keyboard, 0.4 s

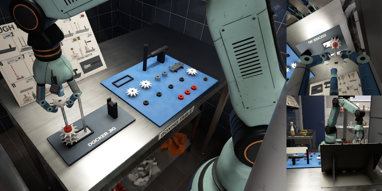R -209 411 445, 0 100 1, -99 0 15, 31, tips 0 -19 146, 23 12 147, -23 12 147. Base. Camera 598, 3 65 76, 100 -4 0

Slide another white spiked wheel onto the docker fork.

> d1 f13 x15
